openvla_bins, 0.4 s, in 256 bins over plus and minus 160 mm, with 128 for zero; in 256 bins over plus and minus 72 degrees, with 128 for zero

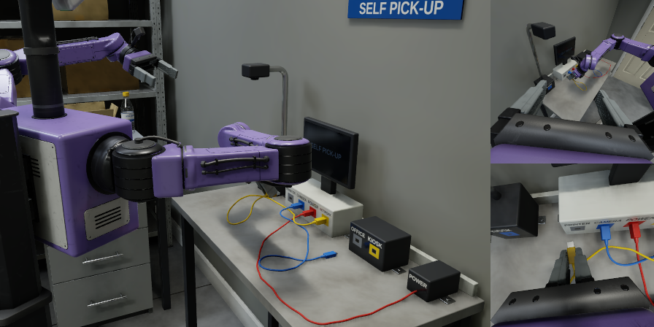R 70 79 1382, 47 70 54, 54 26 -80, 15. L -253 -266 1460, 80 51 -31, -53 35 -77, 94. Camera 563, 0 -95 -30

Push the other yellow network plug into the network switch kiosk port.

166 151 53 128 131 129 0 128 128 128 128 128 128 255
